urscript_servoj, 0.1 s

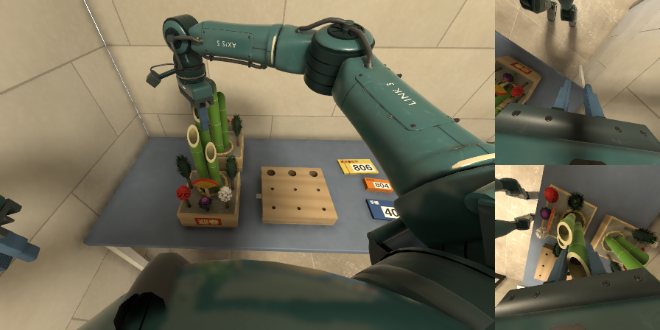R joints 102 13 -98 60 -77 91 -56, 572 -77 345, 0 0 -100, 98 22 0, 33. L joints 102 71 -87 133 -77 98 -118, 320 259 345, 0 0 -100, 1 100 0, 24. Torso joints 488. Base. Head -22 46. Camera 104 -30 637, 64 -26 -72, -38 -93 0
servoj([1.7767, 0.2331, -1.7108, 1.0528, -1.3515, 1.5863, -0.9812]) # right
rq_move(178) # right
servoj([1.7744, 1.2384, -1.5155, 2.3183, -1.3480, 1.7025, -2.0533]) # left
rq_move(199) # left
set_torso([0.488])
set_base([0.000, 0.000, 0.0000])
set_head([-0.3847, 0.8014])

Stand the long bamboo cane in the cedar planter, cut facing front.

servoj([1.7753, 0.2310, -1.7098, 1.0459, -1.3483, 1.5893, -0.9855]) # right
rq_move(186) # right
set_base([0.000, 0.000, -0.0001])
